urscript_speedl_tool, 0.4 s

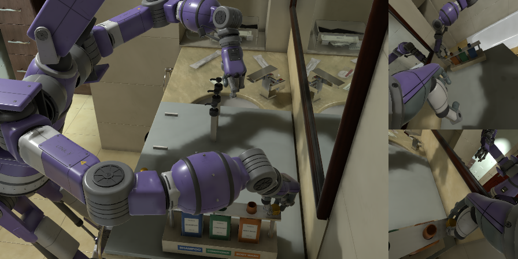R 197 743 665, 0 100 0, 80 0 60, 18, tips 16 30 124, 24 63 125, 5 63 125, -10 43 55. L 105 644 1043, 0 100 1, -20 -1 98, 32, tips 16 -15 109, 16 -79 109, 6 -44 74, -10 -40 66. Base. Camera 921, 0 60 80, 100 0 0

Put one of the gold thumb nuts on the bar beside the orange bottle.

speedl(in_tool([0.001, 0.000, 0.000, 0.00, 0.00, 0.60]), a=5) # right
rq_move(246) # right
set_thumb([0.000, 0.000, 0.000]) # right
set_index([0.000, 0.000, 0.000]) # right
set_middle([0.000, 0.000, 0.000]) # right
set_ring([0.000, 0.000, 0.000]) # right
speedl(in_tool([0.000, 0.000, 0.000, 0.00, 0.00, 0.00]), a=5) # left
rq_move(170) # left
set_thumb([0.000, 0.000, 0.000]) # left
set_index([0.000, 0.000, 0.000]) # left
set_middle([0.000, 0.000, 0.000]) # left
set_ring([0.000, 0.000, 0.000]) # left
set_base([0.000, 0.000, 0.000])
